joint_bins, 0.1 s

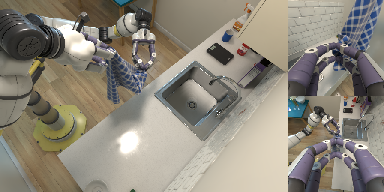R joints 122 16 -63 62 -69 93 -94, 711 9 1585, 26 60 -75, 92 -40 0, 0, tips 30 -12 235, 29 12 236, -29 9 235, -29 -9 235. L joints 58 33 -13 88 98 -84 55, 836 262 1249, 30 -90 -33, -95 -31 -1, 0, tips 29 8 234, 29 -10 235, -29 -13 232, -29 11 232. Torso joints 605. Camera 961 -421 2160, -6 47 -88, 96 28 8

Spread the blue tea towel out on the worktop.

129 126 128 123 129 130 125 0 128 128 128 128 128 128 128 128 128 128 128 128 125 127 127 132 128 129 128 0 128 128 128 128 128 128 128 128 128 128 128 128 128
